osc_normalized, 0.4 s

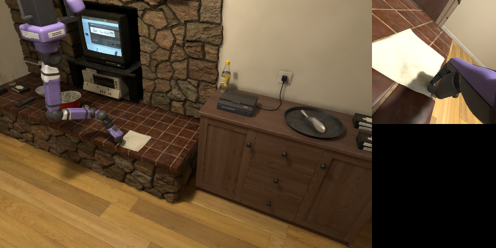R 187 -250 27, 1 2 -100, 2 -100 -2, 0, tips 16 41 123, 17 56 121, 6 37 87, -9 31 78, -18 32 70. Base. Camera -970 -1345 1241, 75 35 -56, 45 -89 3

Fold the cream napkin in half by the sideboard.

[0.024, -0.010, 0.100, 0.000, 0.000, 0.000, 1.00, 0.000, 0.000, 0.000, 0.004, -0.010, -0.003, 0.000, 0.000, 0.000, 0.000, 0.000, 0.000, 0.000, 0.000, 0.000, 0.000, 0.000, 0.000]
